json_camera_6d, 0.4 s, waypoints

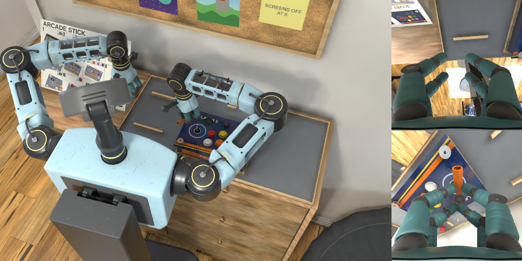R -22 -51 1351, 12 53 84, -49 -70 51, 6, tips 18 -8 129, 19 14 131, -19 6 129, -19 -5 129. L -247 -139 1357, 1 60 80, 90 34 -26, 28, tips 18 22 131, 19 -22 132, -19 -23 131, -19 22 131. Base. Camera 1227, -1 -59 -81
{"right": {"position": [-0.022, -0.051, 1.351], "rotation": [-0.862, 0.476, -0.177, -0.493, -0.703, 0.513], "gripper": 0.006, "thumb": [0.018, -0.008, 0.129], "index": [0.019, 0.014, 0.131], "middle": [-0.019, 0.006, 0.129], "ring": [-0.019, -0.005, 0.129]}, "left": {"position": [-0.247, -0.139, 1.357], "rotation": [0.427, -0.728, 0.537, 0.904, 0.337, -0.262], "gripper": 0.028, "thumb": [0.018, 0.022, 0.131], "index": [0.019, -0.022, 0.132], "middle": [-0.019, -0.023, 0.131], "ring": [-0.019, 0.022, 0.131]}, "base": [0.000, 0.000, 0.000]}

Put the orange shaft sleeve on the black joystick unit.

{"right": {"position": [-0.016, -0.070, 1.344], "rotation": [-0.994, -0.069, 0.087, 0.107, -0.807, 0.581], "gripper": 0.000, "thumb": [0.018, 0.001, 0.126], "index": [0.019, 0.000, 0.125], "middle": [-0.019, -0.006, 0.123], "ring": [-0.019, 0.006, 0.124]}, "left": {"position": [-0.246, -0.140, 1.357], "rotation": [0.427, -0.732, 0.532, 0.904, 0.336, -0.264], "gripper": 0.027, "thumb": [0.018, 0.022, 0.131], "index": [0.019, -0.022, 0.132], "middle": [-0.019, -0.022, 0.131], "ring": [-0.019, 0.022, 0.131]}, "base": [0.000, 0.000, 0.000]}
